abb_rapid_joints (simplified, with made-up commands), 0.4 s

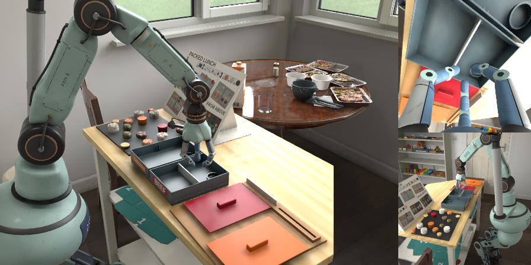R joints -5 13 115 0 40 -16, 406 39 96, 3 2 -100, 94 35 4, 29, tips 0 -20 146, 20 12 146, -21 12 146. Torso joints 205. Base. Camera 196 -1033 752, 18 88 -45, 98 -20 0
MoveAbsJ [-4.6,12.5,115.5,0.2,39.9,-16.1], v10, fine, tool0;
g_MoveTo 28.9;
Set_thumb [0.0,-19.7,146.1];
Set_index [20.2,12.0,146.3];
Set_middle [-21.0,12.0,146.1];
Set_torso [204.7];
Set_base [0.0,0.0,0.0];

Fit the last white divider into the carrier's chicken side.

MoveAbsJ [2.4,24.6,93.7,1.2,50.5,-23.1], v300, fine, tool0;
g_MoveTo 26.9;
Set_thumb [0.0,-21.2,146.3];
Set_index [18.9,10.9,146.4];
Set_middle [-18.6,10.9,147.1];
Set_base [0.0,-0.1,0.0];
